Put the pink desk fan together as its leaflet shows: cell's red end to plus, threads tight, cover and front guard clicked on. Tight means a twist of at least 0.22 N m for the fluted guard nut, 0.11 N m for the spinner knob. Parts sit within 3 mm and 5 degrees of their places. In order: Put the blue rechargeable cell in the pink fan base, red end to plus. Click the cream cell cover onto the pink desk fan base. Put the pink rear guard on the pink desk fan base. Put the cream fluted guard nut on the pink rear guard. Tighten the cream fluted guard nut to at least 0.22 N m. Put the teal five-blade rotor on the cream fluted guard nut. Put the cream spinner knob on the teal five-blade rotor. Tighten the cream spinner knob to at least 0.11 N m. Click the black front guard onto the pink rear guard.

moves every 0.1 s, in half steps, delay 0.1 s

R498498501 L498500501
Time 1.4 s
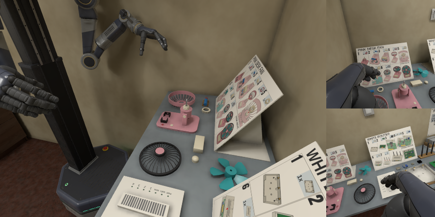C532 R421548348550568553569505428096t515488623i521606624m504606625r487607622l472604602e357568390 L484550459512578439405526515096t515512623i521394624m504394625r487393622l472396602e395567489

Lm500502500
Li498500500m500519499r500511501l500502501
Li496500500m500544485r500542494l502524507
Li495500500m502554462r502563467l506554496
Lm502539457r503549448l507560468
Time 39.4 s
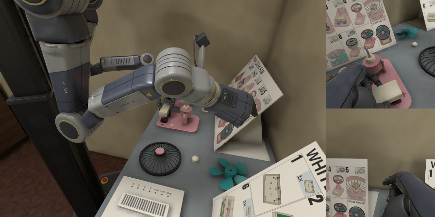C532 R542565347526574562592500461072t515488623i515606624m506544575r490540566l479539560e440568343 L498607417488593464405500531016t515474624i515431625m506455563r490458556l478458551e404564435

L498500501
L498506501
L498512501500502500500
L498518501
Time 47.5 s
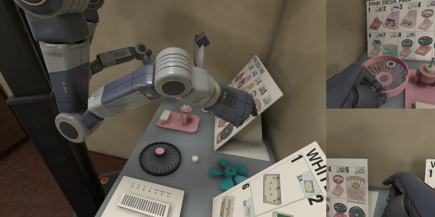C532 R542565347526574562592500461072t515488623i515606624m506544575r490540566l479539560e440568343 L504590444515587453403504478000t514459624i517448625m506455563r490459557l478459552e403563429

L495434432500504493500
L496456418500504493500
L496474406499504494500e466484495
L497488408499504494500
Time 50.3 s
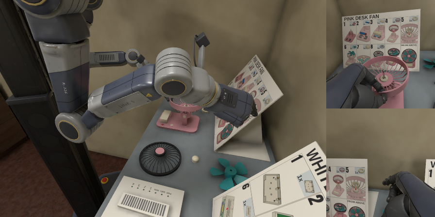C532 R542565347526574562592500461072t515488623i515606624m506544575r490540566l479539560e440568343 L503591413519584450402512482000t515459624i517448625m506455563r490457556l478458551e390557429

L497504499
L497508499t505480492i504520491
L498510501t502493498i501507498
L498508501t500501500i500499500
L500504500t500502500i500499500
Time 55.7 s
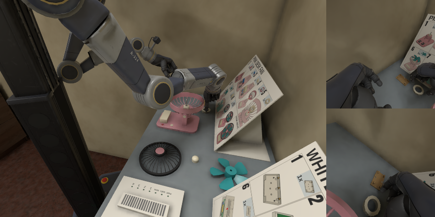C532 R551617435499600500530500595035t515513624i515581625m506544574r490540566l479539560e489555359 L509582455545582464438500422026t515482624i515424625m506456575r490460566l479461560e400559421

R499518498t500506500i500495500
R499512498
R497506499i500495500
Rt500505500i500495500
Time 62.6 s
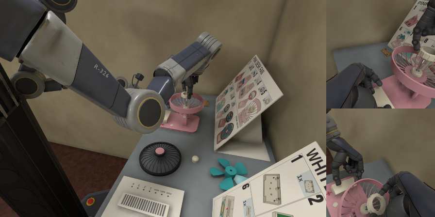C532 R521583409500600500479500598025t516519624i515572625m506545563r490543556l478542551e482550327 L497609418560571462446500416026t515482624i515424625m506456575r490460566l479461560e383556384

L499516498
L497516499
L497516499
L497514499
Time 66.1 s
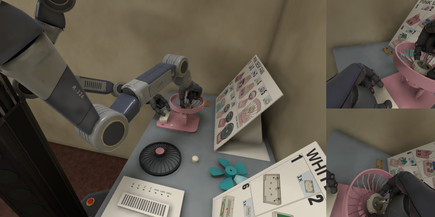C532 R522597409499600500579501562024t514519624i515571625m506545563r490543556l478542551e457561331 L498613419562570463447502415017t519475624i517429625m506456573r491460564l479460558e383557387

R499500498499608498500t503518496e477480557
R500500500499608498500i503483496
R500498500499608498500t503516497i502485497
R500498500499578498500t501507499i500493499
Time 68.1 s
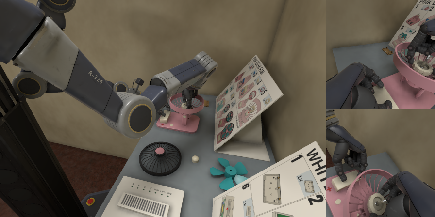C532 R521597410500600500479500598025t515519625i515573625m506543574r490540566l479539559e478553329 L498613419562570463447502415018t519476624i517429625m506456573r491460564l479460558e383557387

Rt500509498i501491498m500500497r500500498l500500498
Rt501516497i502485497r500500497
Rt501516496i502484496m500500497r500500497l501500497
R500498500498504501500t501518496i502483496m500500497r500500497
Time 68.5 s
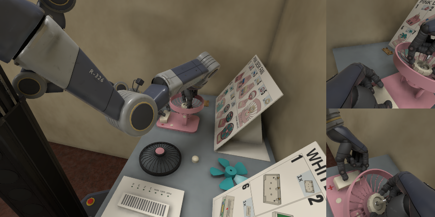C532 R521597410500600501479499598022t515520624i515572625m506544571r490540563l479539557e479553329 L498613419562570463447502415018t519476624i517429625m506456573r491460564l479460558e383557387

R500500500498542501500m500500497r500500497l501501498
R500500500499584498500i502483496m500500497r500500497l500500498
R498498501500602500500m500500497r500500497l500500498e427542482
R498498501502606499500e418532509
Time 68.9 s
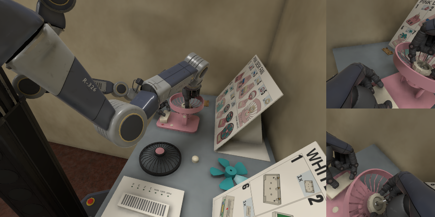C532 R521597410499600500529500596022t514520624i515571625m506544567r490540560l479540554e469559325 L498613419562570463447502415018t519475624i517429625m506456573r491460564l479460558e383557387

R500500500499608498500t503518496m500500497r500501497l500501498e417520533
R502500499499610498500e426504551
R500500500499608498500
R500500500499602498500m500501498r499501499l500501498e477480557
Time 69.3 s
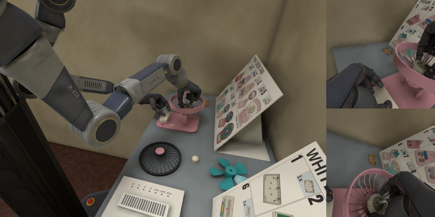C532 R521597409499600501589500545022t514520624i515571625m506544564r490541557l479541552e454561334 L498613419562570463447502415018t519475624i517429625m506456573r491460564l479460558e383557387

R502500499499604498500
R500500500497608499500t503517497i502484497r500501499
R500498500497582499500t502508499i501492499l500500501
R500498500499536498500t500499500i500501500m500499501r500499501
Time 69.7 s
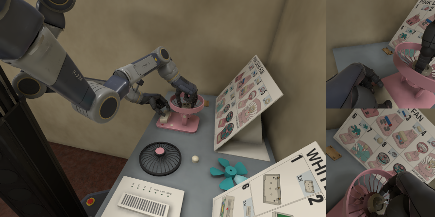C532 R521597409500600500597500475023t514520624i515572625m506545563r490542556l478541551e454553348 L498613419562570463447502415018t519476624i517429625m506456573r491460564l479460558e383557387

R500500500500508500500t500498500i500501500r500499501
Rt501498500i500503500
R502500499498472501500t501497500i500503500
R500500500498428501500t501496500i500505500m500500503r500500502l500500501
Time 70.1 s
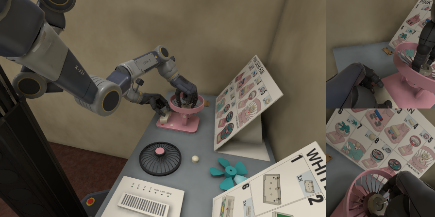C532 R522597410500600500598500480027t514517624i515575626m506544564r490541557l478541552e454553348 L498613419562570463447502415018t519476624i517429625m506456573r491460564l479460558e383557387

R499500498500400500500t500498500m500500506l501498505
R499500498502394499500t500499500m500500506r500499506
R502498499502394499500m500500506l500500502e522524437
R500498500500392500500m500500505r500500502l500500502e552512439
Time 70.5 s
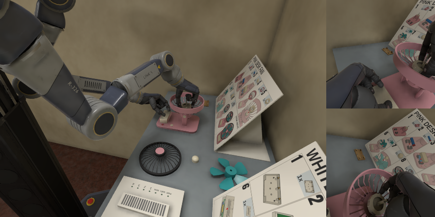C532 R521597410500600500584500554031t514515624i515578625m506543571r490540563l478540556e455561333 L498613419562570463447502415018t519476624i517429625m506456573r491460564l479460558e383557387

R498500501501392502500m500500504r500500502e569498448
R497502499501396502500r500500502
R500502500501398502500t500505500i500495500r500500503l501499502
R500500500501394502500
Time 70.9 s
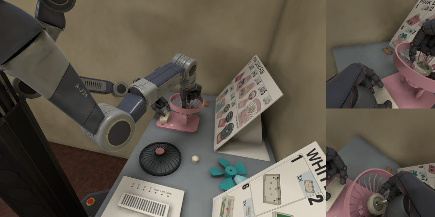C532 R521598410500600499521501598030t515516624i515577626m506543574r490540565l479539558e468559327 L498613419562570463447502415018t519476624i517429625m506456573r491460564l479460558e383557387

R500498500501408502500t500505500i500495500
R500496500503450501500t501500500i500499500
R500498500501484502500t501506499i501494499m500500499r500500499
Rt501512498i502488498m500500497r500500497l500500498
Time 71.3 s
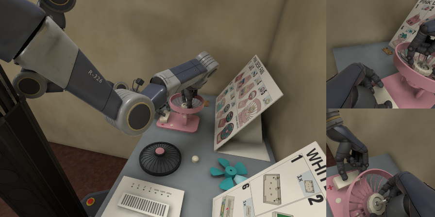C532 R521597410500600500478500598024t515519624i515573625m506543574r490540566l479539559e477553330 L498613419562570463447502415018t519476624i517429625m506456573r491460564l479460558e383557387

Rt501517497i502483496l501500497
R499500498500518500500m500500497r500500497
R499500498500560500500t501518496i502483496m500500497r500500497l501501497
R500500500500594500500m500500497r500500497
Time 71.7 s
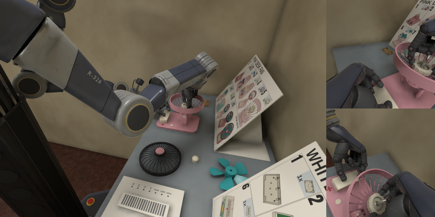C532 R521597410500600500498500600022t515520624i516571625m506543570r490540562l480539556e473556328 L498613419561570463447502415018t519476624i517429625m506456573r491460564l479460558e383557387

R498500501500606500500i501483496m500500497r500500497l500500498e424538491
R498500501500606500500m500500497r500500497l500500498e417526519
R500500500500608500500e418512539
R500500500499608498500t503517497m500500497r500501498l500501498e431496552
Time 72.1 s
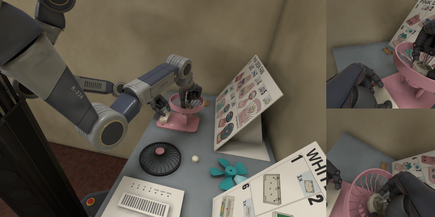C532 R521598410499600501571500571022t514520624i515571625m506543566r491540559l479540553e456562331 L498613419562570463447502415018t519476624i517429625m506456573r491460564l479460558e383557387

R500500500499604498500
R500500500497602499500
R500500500497606499500i503484496m500501498r499501499l500501499
R500500500497602499500t502512498i502489498m500501499
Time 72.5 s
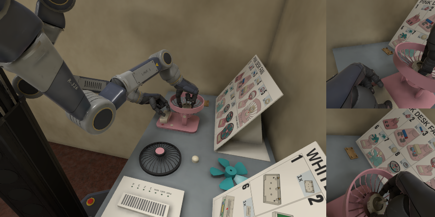C532 R521598409499600501600501499022t515520624i515571625m506544564r490541557l479541552e452556344 L498613419562570463447502415018t519476624i517429625m506456573r491460564l479460558e383557387

R500500500499564498500t501504499i500496499r500500499
Rt501500500i499501500m500499501r501499501l500499501
Rt501498500i499502500
R500500500498492501500t501497500i500503500
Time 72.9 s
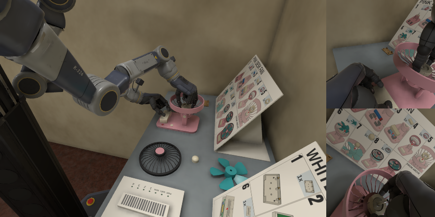C532 R522598409501600501596500472025t514518624i515573625m506544564r491540558l478540552e453552350 L498613419562570463447502415018t519476624i517429625m506456573r491460564l479460558e383557387

R500500500498454501500t501496500i500504500
R498500501498414501500i500505500m500500505r500499502l501499503
R499500498500396500500t500499500m500500506r499501505
R501498497502394499500m500500506r499501505
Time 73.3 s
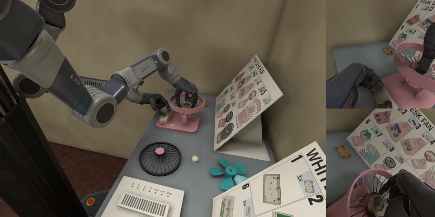C532 R521598410500600500597500525031t515514624i515578625m506543568r491540560l479539555e452559339 L498613419562570463447502415018t519476624i517429625m506456573r491460564l479460558e383557387

R500500500502394499500m500500507r499500503l500500502e535520436
R499500503500392500500m500500504r500500502e566508440
R498502501501394502500m500501503r500500502l500500502e578494451
R499502498501398502500t500502500i500498500r500500503l500500503
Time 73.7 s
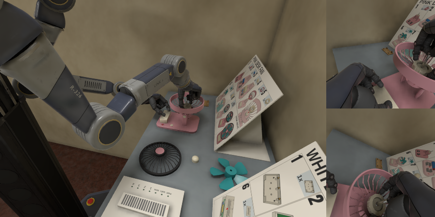C532 R521597410501600500550500587031t515515624i514578625m506543574r490540564l479539557e463561327 L498613419562570463447502415018t519476624i517429625m506456573r491460564l479460558e383557387

R499502498501396502500t500505500i500495500
R498500501501394502500t500505500
R500498500501424502500t500505500i500495500
R500496500501466502500t500502500i501498500m500500499
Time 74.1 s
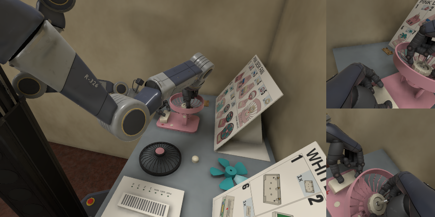C532 R521598410501600500482500598025t515518624i515573625m506544575r490540566l479539559e476553330 L498613419562570463447502415018t519476624i517429625m506456573r491460564l479460558e383557387

R499498498t500509499i501492499m500500497r500500498l500500499
Rt501515497i502486497r500500497l501500497
Rt501516496i502485496m500500497r500500497
Rt501518496i502482496m500500497r500500497l501501497
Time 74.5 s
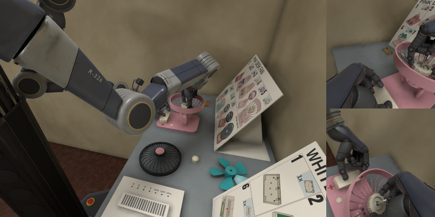C532 R521598410500600500478500598022t515520624i515572625m507544571r490540564l479539557e477553330 L498613419562570463447502415018t519476624i517429625m506456573r491460564l479460558e383557387

Rm500500497r500500497
R500500500i502483496m500500497r500500497l500500498
Rm500500497r500500497l500500498
hold
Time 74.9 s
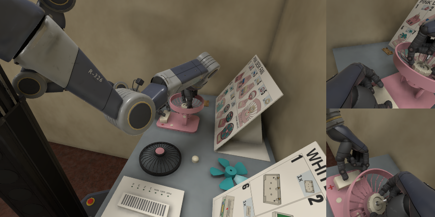C532 R521598410500600500478500598022t515520624i515571625m507544567r490540560l479540554e477552330 L498613419562570463447502415018t519476624i517429625m506456573r491460564l479460558e383557387

Rm500500497r500501497l500501498
hold
R500500500500514500500m500500497l500501498
R502500499500556500500m500501498r500501499
R500500500500592500500
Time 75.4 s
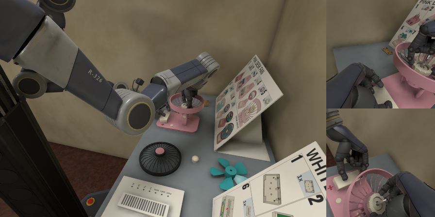C532 R521598410500600500488500599022t515520624i516571625m507544564r490541557l478541552e474556328 L498613419562570463447502415018t519476624i517429625m506456573r491460564l479460558e383557387

R500500500500604500500e425538490
R500500500500606500500r499501499l500501500e417526519
R500500500500608500500e418512539
R502500499500608500500e431498552
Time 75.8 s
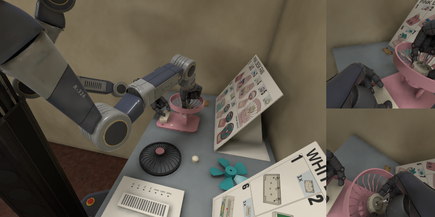C532 R521598409499600500562500579023t515520624i516571625m507545563r490542556l478542551e457562331 L498613419562570463447502415018t519476624i517429625m506456573r491460564l479460558e383557387

R500502500499604498500
R500502500497602499500
R500500500498606501500
R500500500498604501500t503515497i501487497
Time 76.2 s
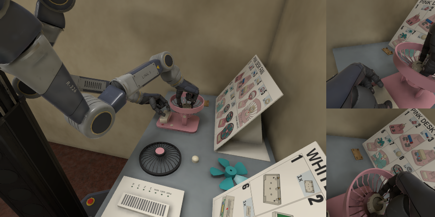C532 R522598409500600501599500512023t514520624i516571625m507545563r490542556l478542551e452557343 L498613419562570463447502415018t519476624i517429625m506456573r491460564l479460558e383557387

R500500500497568499500t501506499i500495499
R500500500497526499500t500499500i500501500
Rt500498500i500502500
R500500500498496501500t501498500i501503500
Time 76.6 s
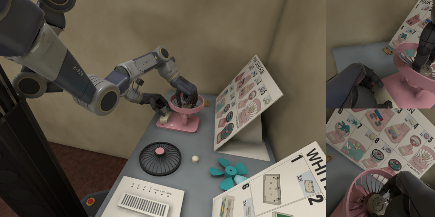C532 R522598409501600500596499471026t514518624i515572625m507545563r490542556l478542551e453552350 L498613419562570463447502415018t519476624i517429625m506456573r491460564l479460558e383557387

R500500500498458501500t501497500i501504500
R500502500501416502500t501497500i500505500m500499505r500499504l500500502
R499502498501396502500t500498500i499504500m500498507l501498505
R499498498500394500500m500498507r501497504l501497504
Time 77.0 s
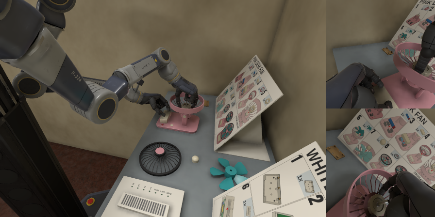C532 R522598409500600500599500512031t515514624i516577625m507544566r490542558l478542552e452559339 L498613419562570463447502415018t519476624i517429625m506456573r491460564l479460558e383557387

R498498501502394499500m500498505r500499505l501498504e534522437
R499500503502392499500t501501500m500501505r500500504l500500503e562510438
R498502501501392502500m500500503r500501503l500500503e575496451
R499502498501396502500i500499500m500501503r500500503l500500502e576482474
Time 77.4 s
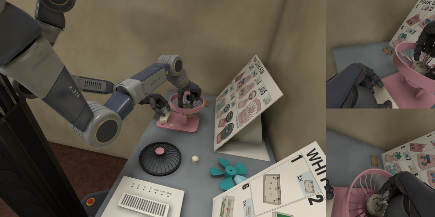C532 R522598410501600500560500580031t515514624i515578625m507543573r490540564l478540558e463561327 L498613419562570463447502415018t519476624i517429625m506456573r491460564l479460558e383557387

R499502498501396502500t500505500i500495500m500501501
R499500498501394502500
R499498498501420502500t500505500i500495500
R500498500501464502500t500501500i500499500
